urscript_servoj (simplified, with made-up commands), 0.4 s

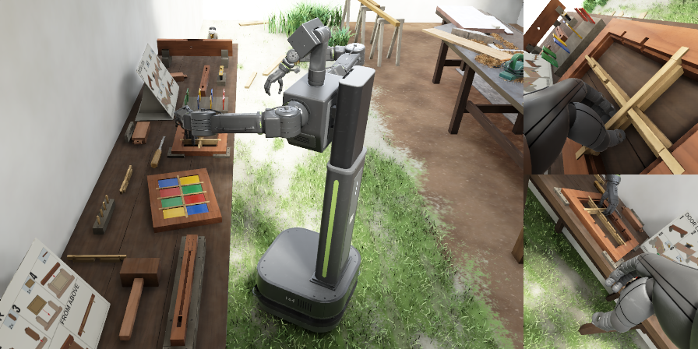R joints 51 100 -54 120 112 -51 -31, 397 -359 151, 0 0 -100, 70 72 0, 40, tips 13 13 105, 18 65 105, 4 66 105, -11 66 102, -23 68 92. L joints 86 25 -107 69 115 -39 -37, 603 54 19, -1 2 -100, -39 92 2, 14, tips 12 -25 104, 17 -52 105, 3 -51 105, -10 -49 103, -23 -49 92. Torso joints 623. Base. Camera -516 1563 1076, 38 -74 -55, -89 -46 2
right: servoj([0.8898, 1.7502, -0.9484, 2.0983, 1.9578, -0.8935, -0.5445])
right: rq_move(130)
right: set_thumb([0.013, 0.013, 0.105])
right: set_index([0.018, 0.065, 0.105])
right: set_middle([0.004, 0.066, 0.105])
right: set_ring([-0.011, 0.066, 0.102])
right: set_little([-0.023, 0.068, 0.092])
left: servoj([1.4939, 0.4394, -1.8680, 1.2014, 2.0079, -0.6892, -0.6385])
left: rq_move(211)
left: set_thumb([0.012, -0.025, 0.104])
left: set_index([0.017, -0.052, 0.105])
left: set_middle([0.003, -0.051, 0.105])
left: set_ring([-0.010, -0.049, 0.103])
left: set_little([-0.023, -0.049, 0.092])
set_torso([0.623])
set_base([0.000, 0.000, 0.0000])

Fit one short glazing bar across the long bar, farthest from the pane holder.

right: rq_move(129)
left: servoj([1.4874, 0.4378, -1.8668, 1.1970, 2.0066, -0.6866, -0.6420])
left: rq_move(254)
left: set_thumb([0.012, -0.027, 0.104])
left: set_index([0.017, -0.051, 0.105])
left: set_middle([0.003, -0.050, 0.105])
left: set_ring([-0.010, -0.048, 0.103])
